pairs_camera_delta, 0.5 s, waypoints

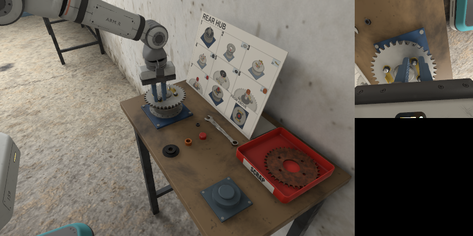R -61 -72 872, 4 76 65, -96 22 -19, 18. Base. Camera 605, -4 -76 -65

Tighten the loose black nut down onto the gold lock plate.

position x=+2 y=-3 z=+3 rotation rx=-3.0 ry=-52.6 rz=-44.9 | base forward=+0 left=+0 turn_left=+0.0
